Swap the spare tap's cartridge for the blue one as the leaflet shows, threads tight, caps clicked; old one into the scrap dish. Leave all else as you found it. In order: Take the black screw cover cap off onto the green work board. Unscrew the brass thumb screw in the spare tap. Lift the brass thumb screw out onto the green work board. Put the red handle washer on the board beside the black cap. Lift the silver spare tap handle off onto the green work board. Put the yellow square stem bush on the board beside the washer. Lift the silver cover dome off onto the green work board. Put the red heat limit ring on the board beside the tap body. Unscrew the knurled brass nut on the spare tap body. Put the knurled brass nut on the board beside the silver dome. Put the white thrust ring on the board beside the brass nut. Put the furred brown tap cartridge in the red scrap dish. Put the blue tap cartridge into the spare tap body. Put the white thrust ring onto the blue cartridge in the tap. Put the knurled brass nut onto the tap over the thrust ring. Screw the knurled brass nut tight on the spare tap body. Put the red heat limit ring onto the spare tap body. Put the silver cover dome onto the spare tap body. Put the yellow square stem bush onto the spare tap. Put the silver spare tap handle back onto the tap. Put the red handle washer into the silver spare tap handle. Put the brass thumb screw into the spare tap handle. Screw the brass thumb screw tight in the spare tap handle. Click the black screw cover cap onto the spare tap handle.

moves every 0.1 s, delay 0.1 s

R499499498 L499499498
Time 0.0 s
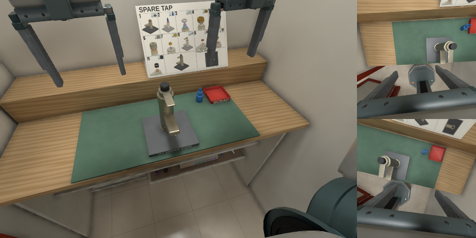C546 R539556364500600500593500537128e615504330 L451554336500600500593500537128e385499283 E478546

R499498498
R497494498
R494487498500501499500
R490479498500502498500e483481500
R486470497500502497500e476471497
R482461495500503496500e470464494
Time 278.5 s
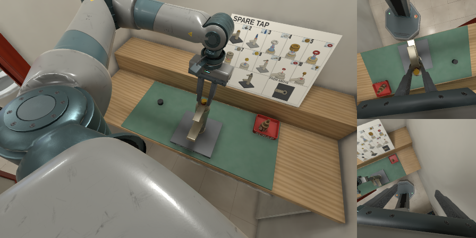C556 R606489273512599493554488417128e591452198 L526623354500600500409500541032e446554383 E544556

L500499498500475500468
hold
hold
hold
L500499499501505500500
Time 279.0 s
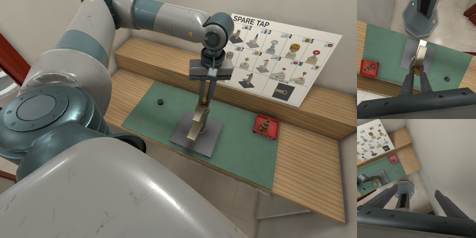C556 R606489273512599493554488417128e590452198 L526623354500600500400500500018e446554383 E544556

L500499499501526500500
L500499499501548500500e503498500
L500499499500565500500
L500499499500571500500
L500499499500573500500e503498500
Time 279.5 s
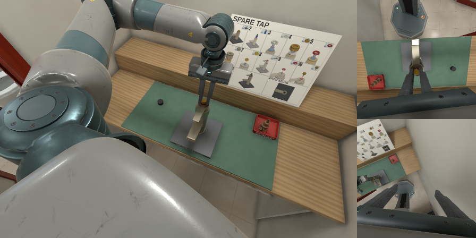C556 R606489273512599493554488417128e591452198 L526624354500600500409500542018e446554383 E544556

L500499499500573500500
L500499499500574500500
L500499499500574500500e500497501
L500499499500574500500
L500499499500573500500
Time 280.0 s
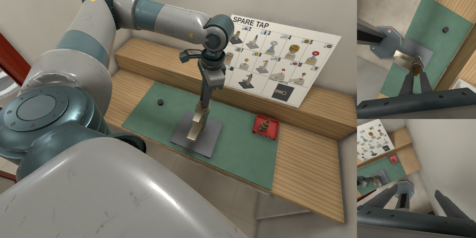C556 R606490273512599493554488417128e591452198 L526624354500600500492500600018e447554383 E544556

L500499499500573500500e500497501
L500499499500574500500
L500499499500574500500
L500499499500574500500
L500499499500574500500e501499500
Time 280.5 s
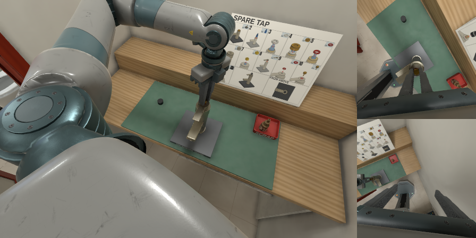C556 R606488274512599494554488417128e590452198 L526623354500600500583500555018e447552383 E544556

L500499499500574500500
L500499499500573500500
L500499499500573500500e500496501
L500499499500573500500
L500499499500574500500
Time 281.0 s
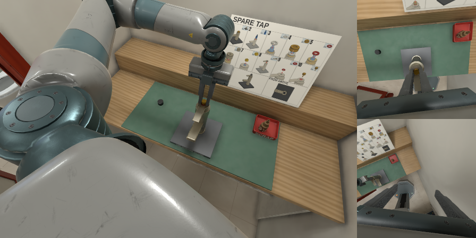C556 R606489273512599493554488417128e591452198 L526624354500600500589500454018e447552383 E544556

L500499499500574500500
L500499499500574500500e501499500
L500499499500570500500
L500499499500550500500
L500499499500527500500
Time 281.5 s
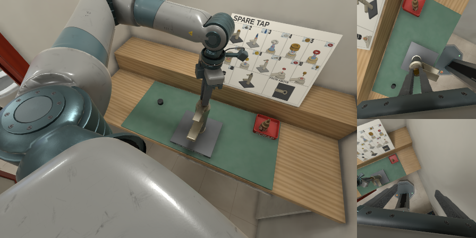C556 R606489274512599493554488417128e590452198 L526623354500600500504500400018e447551383 E544556

hold
hold
hold
hold
L500499499500500500514
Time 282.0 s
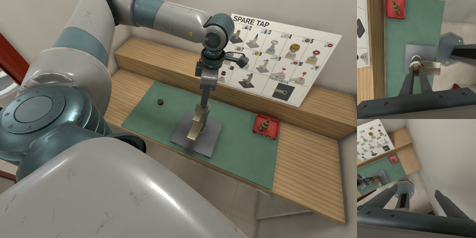C556 R606489274512599493554488417128e591452198 L526623354500600500480500402018e447551383 E544556

hold
hold
hold
L500499498500488500500
L500499498500465500500e501498501
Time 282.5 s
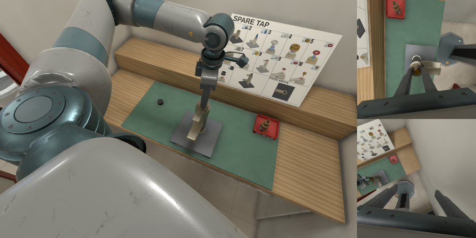C556 R606489273512599493554488417128e590452198 L526624354500600500483500401032e447551383 E544556

L500499498500444500500
L500499499500432500500
L500499498500428500500
L500499499500427500500e502502500
L500499499500426500500
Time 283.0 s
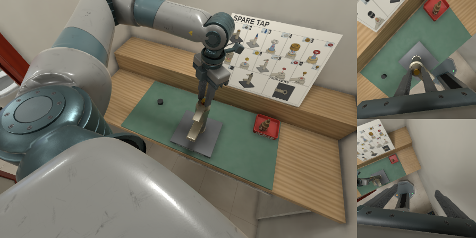C556 R606488273512599493554488417128e590452198 L526623354500600500567500426032e447551383 E544556

L500499499500426500500
L499499498500426500500e501501500
L499499498500427500500
L499499498500427500500
L500499498500427500500e502502500
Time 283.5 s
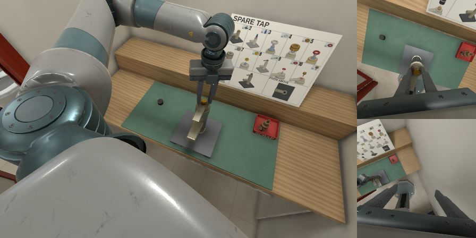C556 R606489273512599493554488417128e590452198 L526623354500600500599500512032e447552383 E544556

L500499499500426500500
L500498499500426500500e502498500
L500498499500426500500
L500498498501426500500
L500499498501427500500
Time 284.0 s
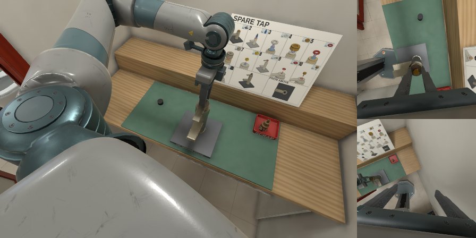C556 R606489273512599493554488417128e590452198 L526623354500600500537500593032e447552383 E544556

L500499498500427500500
L500499499500427500500e501501500
L500499499500426500500
L500499499501426500500
L500499498501426500500e502502500
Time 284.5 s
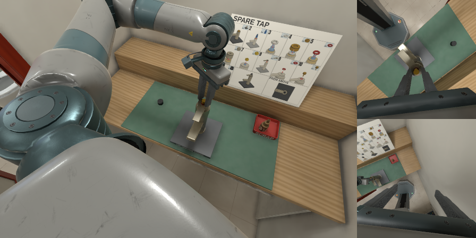C556 R606489273512599493554488417128e590452198 L526623354500600500437500578032e447553383 E544556

L500499498500427500500
L500499498500437500500
L500499498500459500500
L500499499500480500468
hold
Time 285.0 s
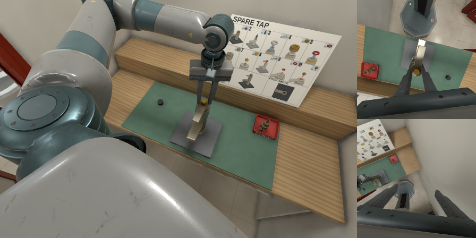C556 R606489273512599493554488417128e591452198 L526624354500600500400500502032e447555383 E544556

hold
hold
L500499499501511500500e500497501
L500499498501534500500
L500499498500555500500
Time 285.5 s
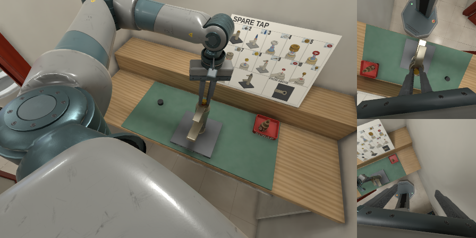C556 R606489273512599493554488417128e591452198 L526624354500600500400500506018e447554383 E544556

L500499498500567500500e500497501
L500499498500572500500
L500499499500573500500
L500499499500574500500
L499499499500574500500e500499500
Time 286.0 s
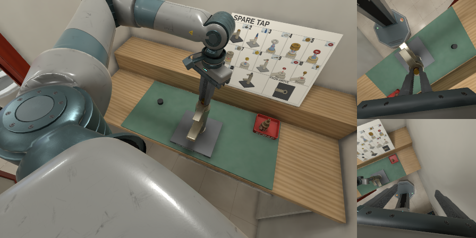C556 R606488273512599493554488417128e590452198 L526623354500600500448500585018e447552383 E544556

L499499499500574500500
L499499499500573500500
L499499499500573500500e501498500
L499499499500573500500
L500499499500574500500
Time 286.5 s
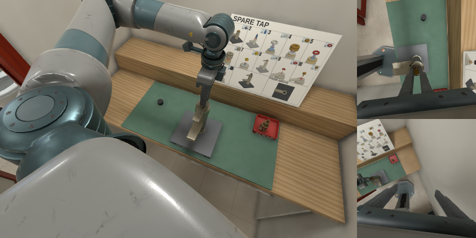C556 R606489273512599493554488417128e590452198 L526623354500600500558500581018e447553383 E544556

L500499499500574500500e502498500
L500499499500574500500
L500499499500574500500
L500499499500574500500e500497501
L500499499500573500500
